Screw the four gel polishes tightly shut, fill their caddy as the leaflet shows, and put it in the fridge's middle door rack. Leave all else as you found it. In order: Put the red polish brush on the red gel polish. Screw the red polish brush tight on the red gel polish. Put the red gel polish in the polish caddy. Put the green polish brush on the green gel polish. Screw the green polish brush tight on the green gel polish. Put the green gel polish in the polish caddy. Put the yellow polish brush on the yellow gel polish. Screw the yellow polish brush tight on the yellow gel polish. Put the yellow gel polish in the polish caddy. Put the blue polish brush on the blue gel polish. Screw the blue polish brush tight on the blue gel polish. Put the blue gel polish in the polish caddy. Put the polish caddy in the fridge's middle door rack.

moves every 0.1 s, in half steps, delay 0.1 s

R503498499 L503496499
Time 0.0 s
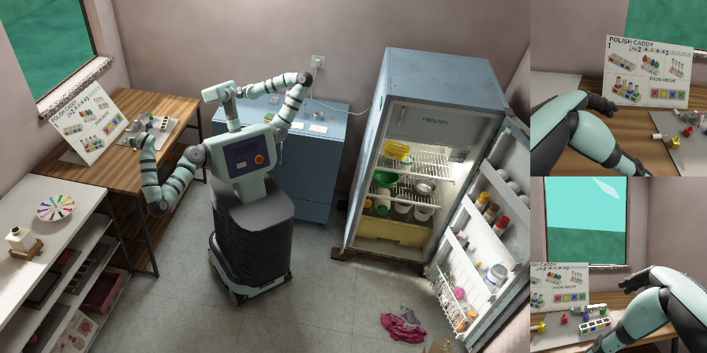C542 R437778712423555469442459571081t513490603i518589604m503590605e553739698 L350788625503562579600493502081t513510603i518411604m503411605e388813541

R504492498 L504492498e510484492
R505478496502500501500e497480493 L503480495502500501500e531454477
R506464494e494460491 L504466493e544428469
R507454493502500501500e493448496 L507456493502500501500e541410467
R506448494e495444497 L505450496e532400469
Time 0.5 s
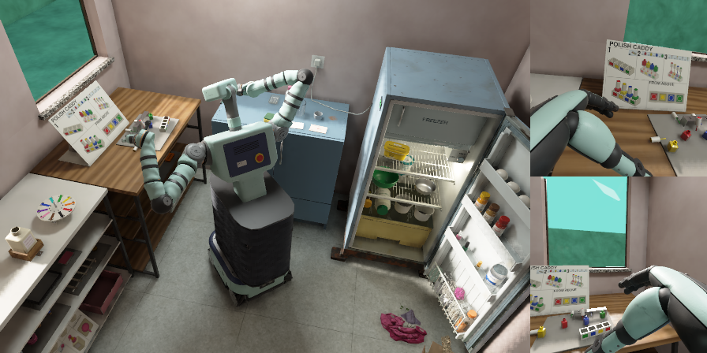C542 R438772711422555469442458570081t513490603i518589604m503590605e553735696 L350782624503561579600493502081t513510603i518411604m503411605e394803537

R504446498e497446498 L502446497e524398475
R502454501e494448501 L501452498e513414480
R502456501e494450501 L502454501e506424483
R501458498e494452501 L502458501e504430483
R503460499e493454503 L503460499e503434485
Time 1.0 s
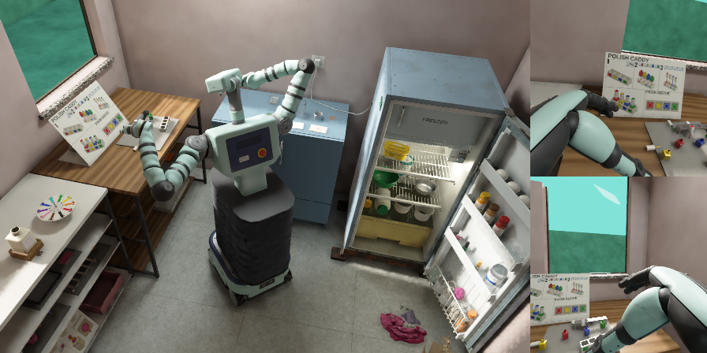C542 R438758711422555469442458570081t513490603i518589604m503590605e552720695 L350769624503561579600493502081t513510603i518411604m503411605e400778530

R503458499e496456502 L501458498e502434487
R503460499e496458502 L501458498e499434487
R502460501e495458504 L503460499e498436489
R502462501e495458504 L502462501e495438490
R502462501e495460504 L502460501e492440490
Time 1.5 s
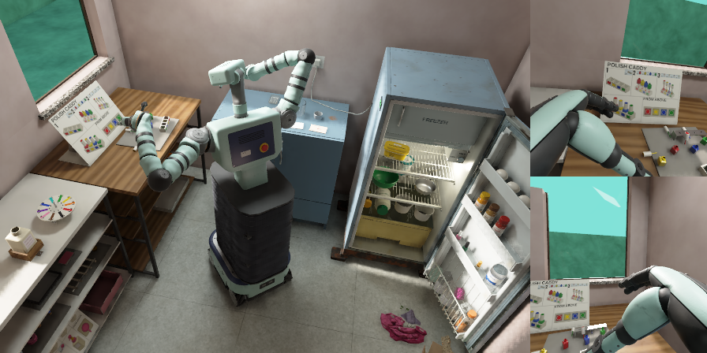C542 R438748711422555469442458570081t513490603i518589604m503590605e552708695 L350758624503561579600493502081t513510603i518411604m503411605e401759526

R502462501e498462503 L502458501e490444493
R502464501e498464503 L500462500e487452494
R502466501e497466505 L502466501e484458495
R501472503498500499500e496466507 L502470501e484462495
R501482503e494476506 L502482501498500499500e487472498
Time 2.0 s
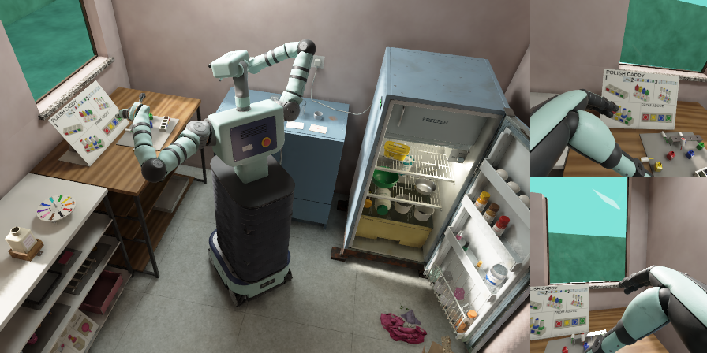C542 R438738711422555469442458570081t513490603i518589604m503590605e551697696 L350748624503561579600493502081t513510603i518411604m503411605e398745524

R502496501e497492505 L502494501
hold
hold
hold
hold
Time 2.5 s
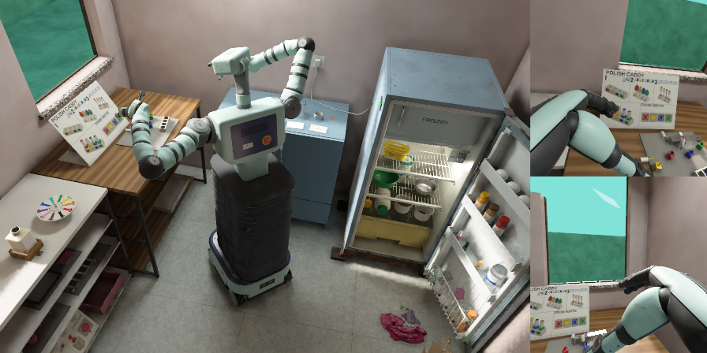C542 R437738712423555468442459571081t513490603i518589604m503590605e550694698 L350748625503562579600492502081t513510603i518411604m503411605e396741524

R504494498 B500500501
B502500506
B505500515
B509500525
B512501534
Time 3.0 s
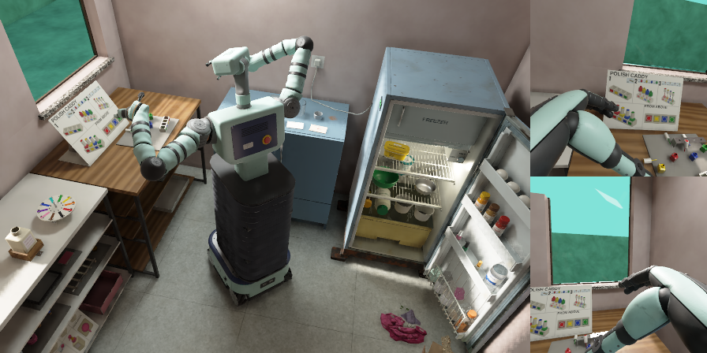C542 R434737711424555466440459569081t513490603i518589604m503590605e548695700 L349747621501562579600493505081t513510603i518411604m503411605e397741522

B515501542
B517501550
B519501557
B522502563
B524502568
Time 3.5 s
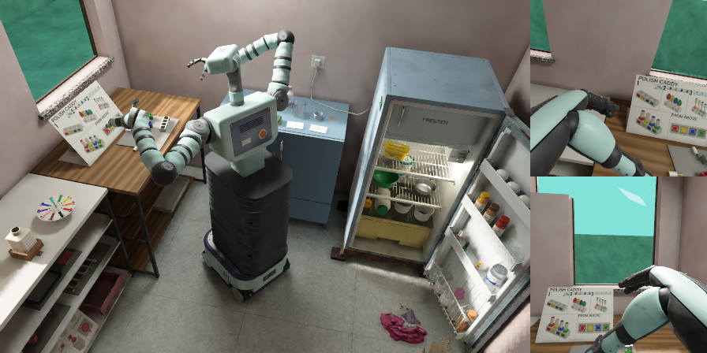C542 R410738707432555452428459556081t513490603i518589604m503590605e526694716 L344747603486562577597492524081t513510603i518411604m503411605e409741516

B525502573
B526502576
B527502578
B527503579
B527503578
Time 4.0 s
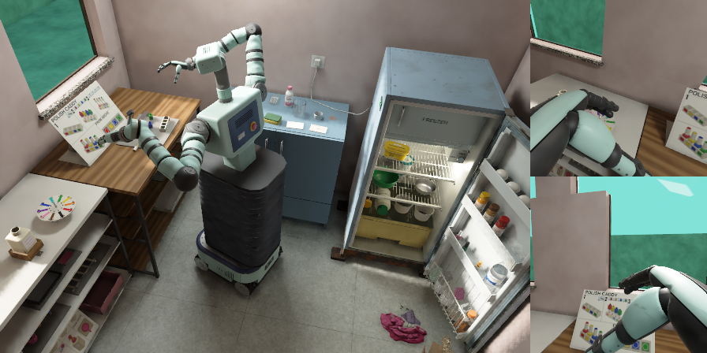C542 R376738693448555435415459533081t513490603i518589604m503590605e486694735 L343747574464562570586492551081t513510603i518411604m503411605e430741509

B526502576
B525502573
B524502570
B522502565
B520501558
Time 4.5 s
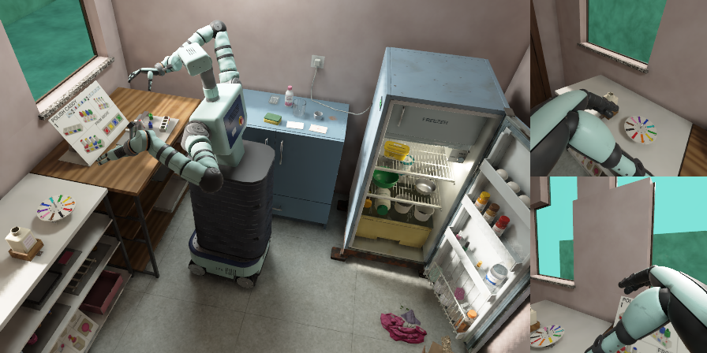C542 R348738669469555423409459507081t513490603i518589604m503590605e441694740 L350747546446562557568492573081t513510603i518411604m503411605e453741508

L503496499 B518501552
B516501545
B513501536
B509501527
B506500518
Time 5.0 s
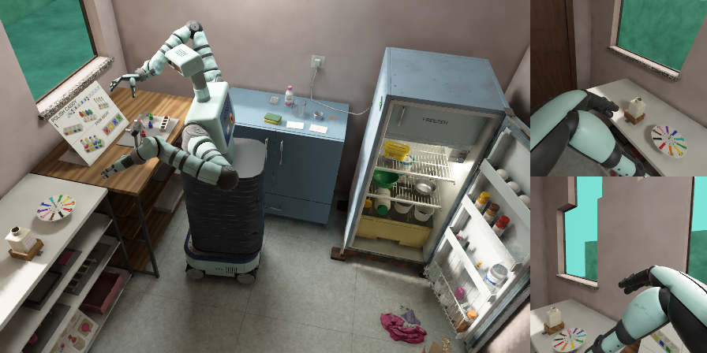C542 R335738651483555418409459491081t513490603i518589604m503590605e412694737 L358747530437562547554492584081t513510603i518411604m503411605e467741512

B503500508
hold
hold
hold
hold
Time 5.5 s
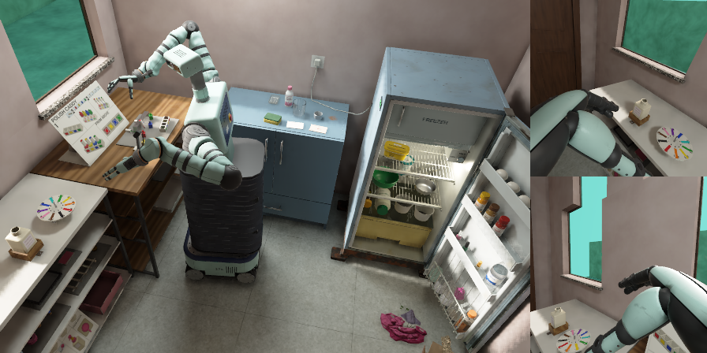C542 R334737649485555418409459489081t513490603i518589604m503590605e407694736 L360747528436562545552492585081t513510603i518411604m503411605e470741512

hold
hold
Ri501500500m501500500
Ri502500500
Rm502500500
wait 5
R501498510505500503500
